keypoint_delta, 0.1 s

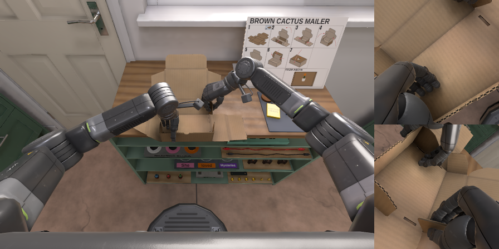R 100 562 457, 0 100 5, -100 0 0, 0, tips 15 40 124, 21 52 124, 4 54 125, -12 55 122, -28 51 109. L -51 579 346, 1 92 -39, 0 -39 -92, 60, tips 15 -9 124, 21 -84 125, 4 -85 125, -13 -85 122, -28 -87 109. Base. Head 0 55. Camera 1399, 0 83 56, 100 0 0

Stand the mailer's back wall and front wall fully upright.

R499504472500494542500494542t503523490i499488495m500493497r501496498l501499500 L500510500498492489497502502t500499500i502482498m499500501r500500500l500500500 B500500500
